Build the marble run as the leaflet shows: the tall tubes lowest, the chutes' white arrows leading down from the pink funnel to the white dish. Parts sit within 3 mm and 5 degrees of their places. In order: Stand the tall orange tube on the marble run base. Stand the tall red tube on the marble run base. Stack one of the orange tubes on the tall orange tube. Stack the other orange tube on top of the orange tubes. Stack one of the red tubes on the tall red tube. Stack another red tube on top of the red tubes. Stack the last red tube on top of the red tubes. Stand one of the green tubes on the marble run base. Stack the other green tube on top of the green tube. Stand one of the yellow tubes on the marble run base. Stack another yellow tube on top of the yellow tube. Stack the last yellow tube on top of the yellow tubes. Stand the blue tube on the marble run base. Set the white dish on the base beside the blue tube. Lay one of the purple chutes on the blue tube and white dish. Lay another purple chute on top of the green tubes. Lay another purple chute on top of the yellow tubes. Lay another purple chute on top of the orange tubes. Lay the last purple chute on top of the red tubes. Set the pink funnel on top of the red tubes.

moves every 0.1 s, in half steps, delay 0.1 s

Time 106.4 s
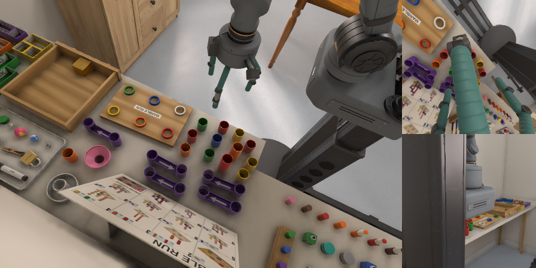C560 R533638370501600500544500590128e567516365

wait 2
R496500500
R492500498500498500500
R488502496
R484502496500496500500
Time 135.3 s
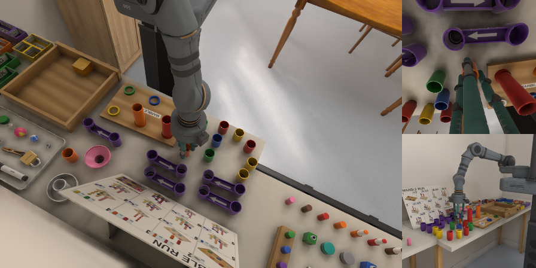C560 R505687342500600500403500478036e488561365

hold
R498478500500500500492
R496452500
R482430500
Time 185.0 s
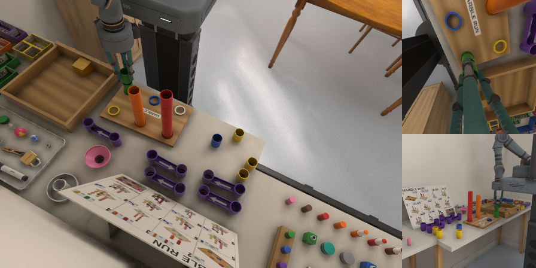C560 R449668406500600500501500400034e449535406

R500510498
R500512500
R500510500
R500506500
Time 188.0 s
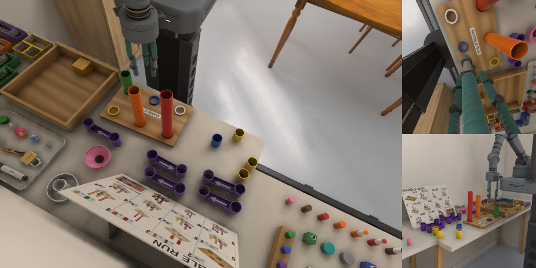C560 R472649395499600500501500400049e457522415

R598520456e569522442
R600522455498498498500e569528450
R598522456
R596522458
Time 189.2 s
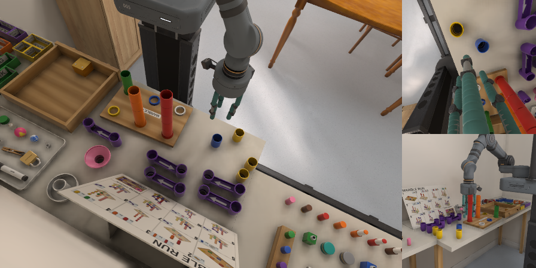C560 R538666365499600501504501400049e506551384

R581538465
R554540477
R525536488
R507522495
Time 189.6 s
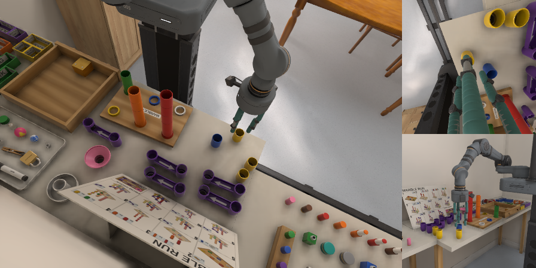C560 R553674359499600501504501400049e515560380

hold
hold
hold
R500526500
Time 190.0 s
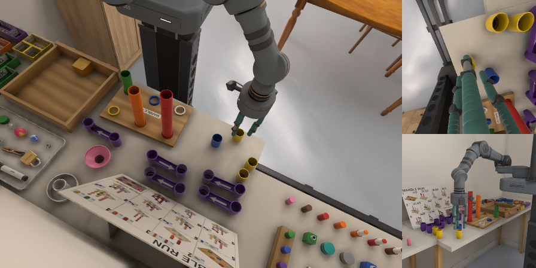C560 R554676359500600500504500400049e516562380

R500548500
R500550500
R500536498500500500481
R500520500
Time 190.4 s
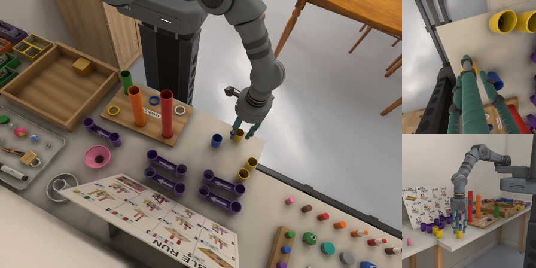C560 R554685359500600500504500400049e518570378

R500506500
hold
hold
hold
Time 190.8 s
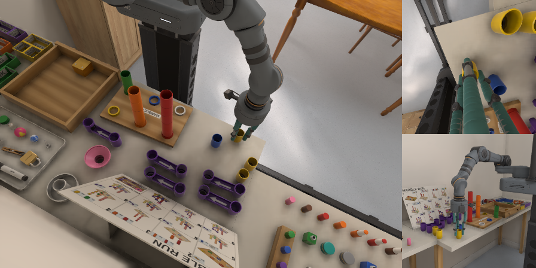C560 R554687359500600500504500400034e518570378

R498476502500500500495
R492450503
R469436513
R444438525
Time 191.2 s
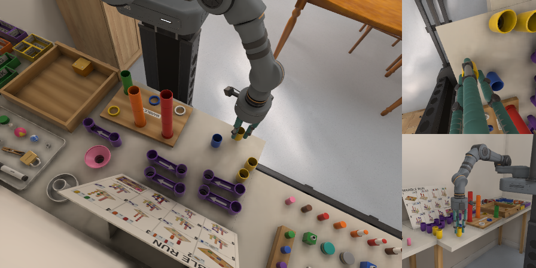C560 R553681359500600500504500400034e516565379

R425448533
R410458540502498502500
R404464544
R402468544e431450536
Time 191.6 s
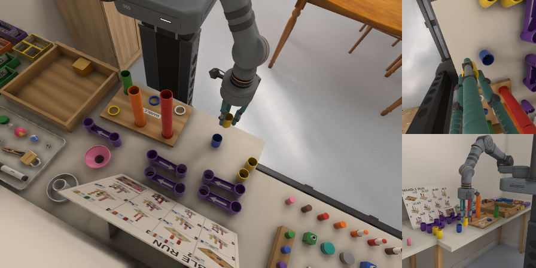C560 R538670366501600499505499400034e504551385

R400472541
R400474541
R400476541
R400478541
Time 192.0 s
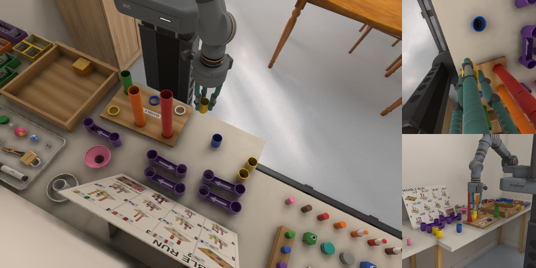C560 R516663375501600499505499400034e489540394

R398478539
R396478537
R395480535
R397482535
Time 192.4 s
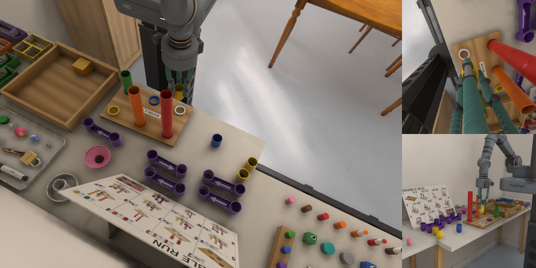C560 R494658384501600500505500400034e475530400

R395482531500498502500
R393484527e431476526
R392488517e428488522
R391494506e424494523
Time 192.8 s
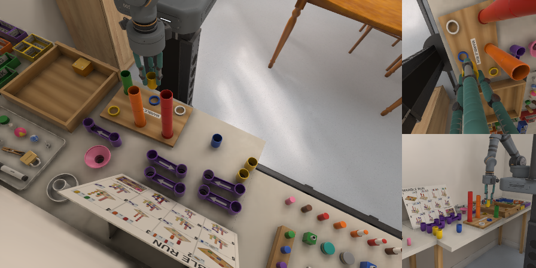C560 R472654391501600499506499400034e460524406

R392504490e427508508
R398514473e432520492
R414534452e445536469
R433554444500500504500e462554450
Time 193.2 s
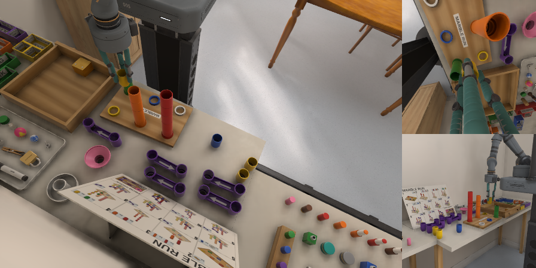C560 R449654390501600500506500400034e443524408

R456576454
R479588470
R491582485e499574466
R497562494
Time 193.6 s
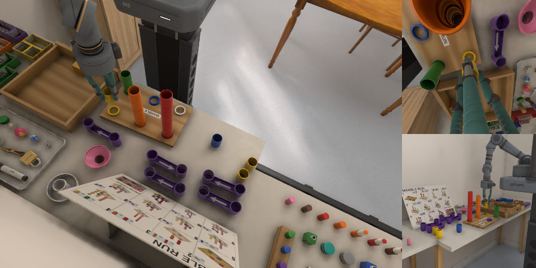C560 R438670381500600501506501400034e437538395

R500534500
hold
hold
hold
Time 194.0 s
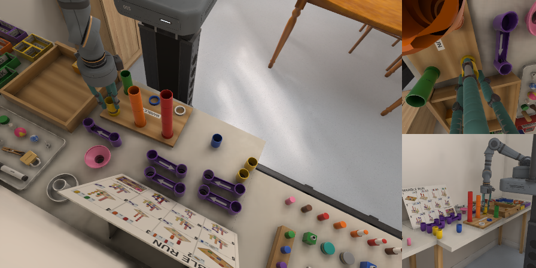C560 R438678381500600500506500400034e437546393

hold
R502504498
R504508498
R502510498
R500512500
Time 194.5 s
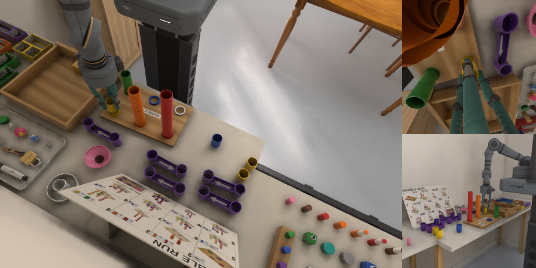C560 R438679380500600500506500400034e438548392

R500512500
R500510500
R500510500
Re502506502
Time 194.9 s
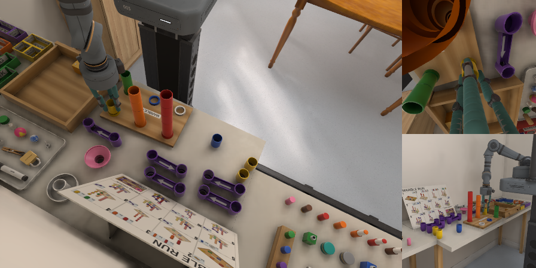C560 R438682380500600500506500400034e438550391

Re500502504
hold
hold
R500500500
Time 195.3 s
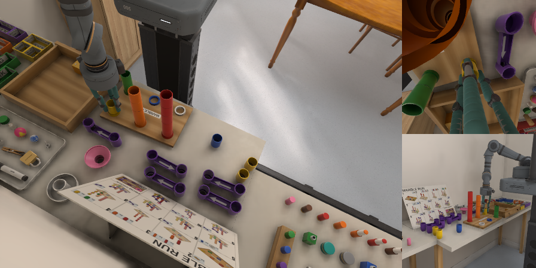C560 R438682380500600500506500400034e438550392

hold
hold
hold
R500500500500500500515
hold
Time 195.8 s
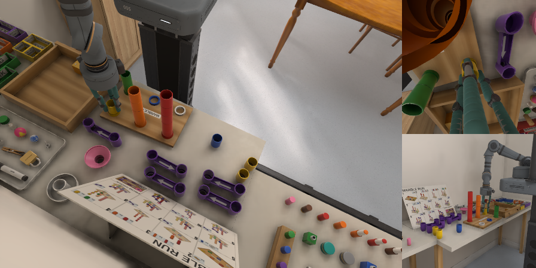C560 R438682381500600500506500400034e438550392

hold
hold
hold
hold
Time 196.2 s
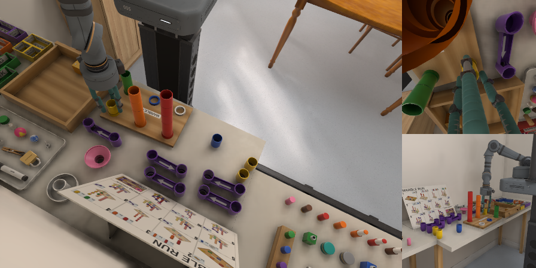C560 R438682381500600500506500400049e438550392

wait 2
R500470498e498474520
R500438498e497446536
R502412502e496424544
R502400504e495420552
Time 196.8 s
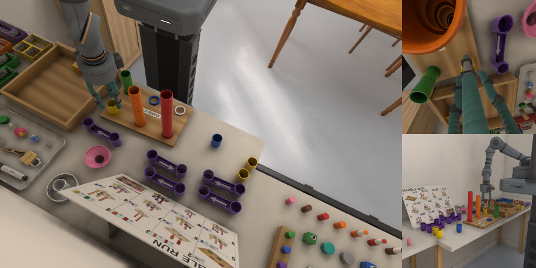C560 R438673380500600500506500400049e438544396

R504394500e496420564
R510392501
R522396502502502500500
R536402501502504500500
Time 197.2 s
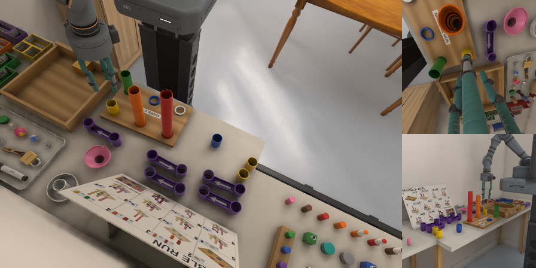C560 R440649380500600499506499400049e437526409

R560418501502508500500
R582436501502508498500
R598460501502510498500
R606482499502512500500
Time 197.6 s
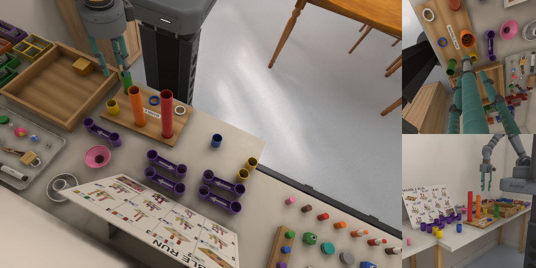C560 R457632380500600499499499400049e443516419

R609496496502512500500
R609506494500510498500
R609512492500512496500
R608518487500512498500
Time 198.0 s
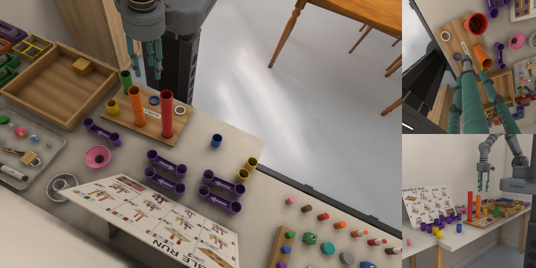C560 R481633379499600500490500400049e455519413

R606522481500512498500
R605526475500512498500
R603530469500512498500
R600534465500512498500
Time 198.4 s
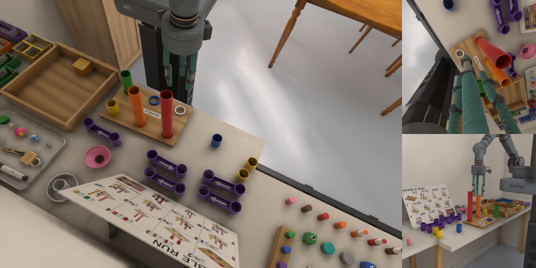C560 R501637374499600500483500402049e466525406

R596538458498512496500
R593538452498510496500
R589540448498510498500
R587542443498512498500
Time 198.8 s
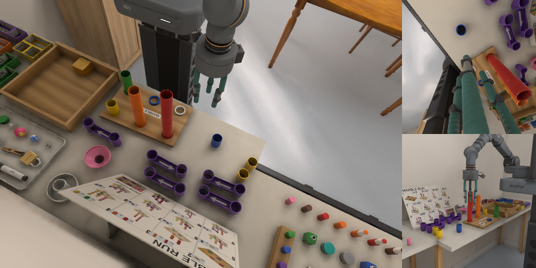C560 R521645365499600501474501403049e481536395

R584546441498512498500
R580546439498510498500
R578546435496510498500
R576548432496510498500
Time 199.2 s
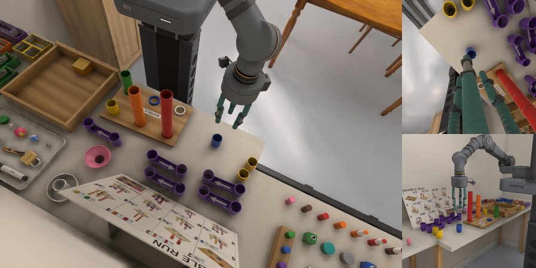C560 R539655353499600501466501406049e497549382

R574550432498512498500
R570550432498510498500
R568554432496510498500
R562556437496508498500
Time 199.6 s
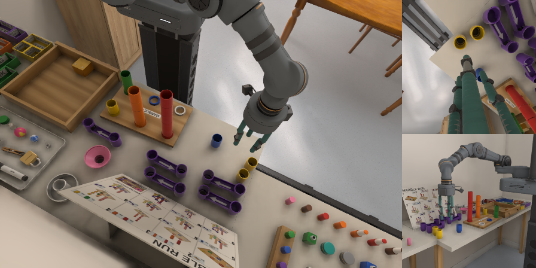C560 R557667336499600501458501409049e516568368

R542552458496506498500
R520544476
R505524488
hold
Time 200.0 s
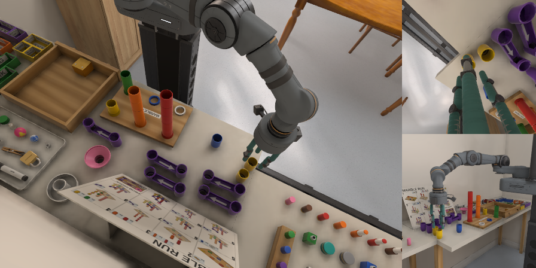C560 R563676331499600501455500410049e522576364

hold
hold
R502526500
R502550502
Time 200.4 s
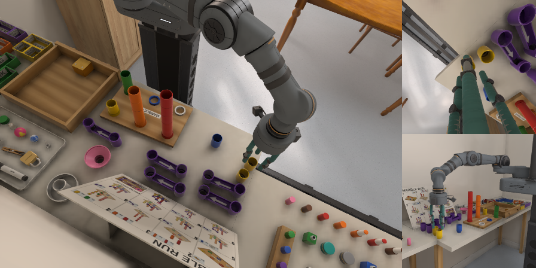C560 R563677330500600500456500410049e522577364

R502552500
R502538500500500498481
R500520500
R498506500
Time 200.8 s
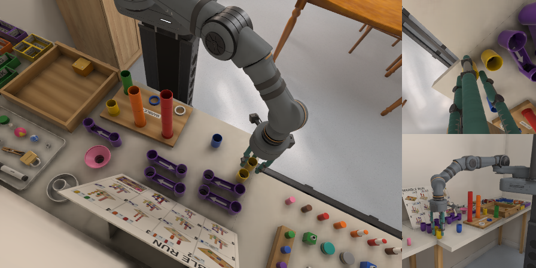C560 R563687331500600500456500410045e523584364

hold
hold
hold
R500470500500500500494e494486501
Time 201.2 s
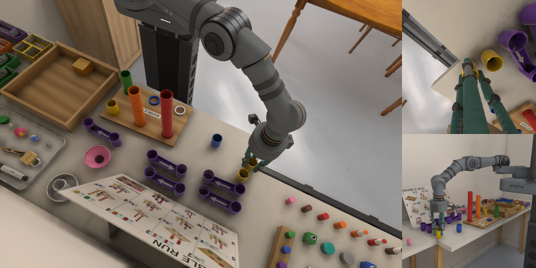C560 R563687331500600500456500410034e523585364

R500438500
R496412502
R493398505
R485394511
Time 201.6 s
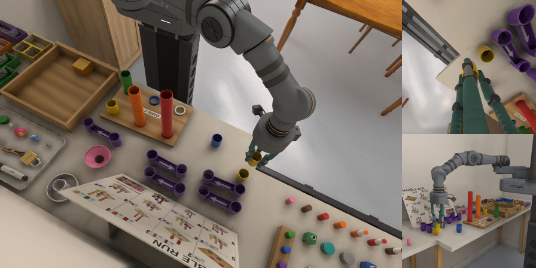C560 R562669331501600499456500410034e519572365

R472396520
R453408532
R438422543
R423438551
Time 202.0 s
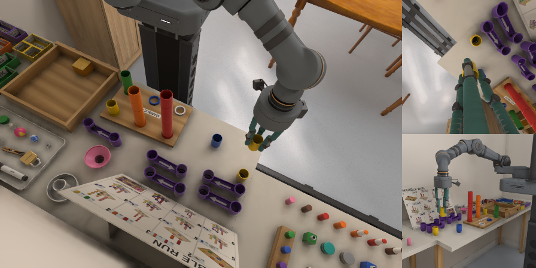C560 R555651336501600499456499410034e513559369

R416456559
R412468561
R410474562e427456552
R408478564
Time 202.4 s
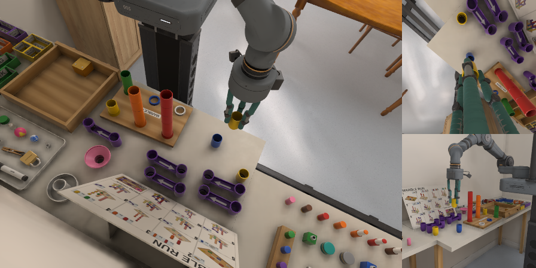C560 R537642348501600499456499410034e496544380

R406480564
R404484560
R404488560
R405490558
